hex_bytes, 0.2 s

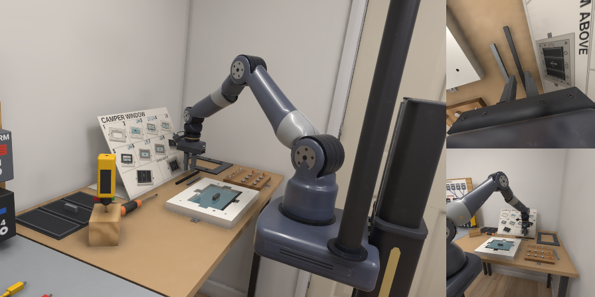R -93 436 1292, 0 100 -1, -91 0 41, 20. Base. Camera 481, 3 25 97, 99 -11 0

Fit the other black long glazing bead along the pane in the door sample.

805801800800800800D0E800800800
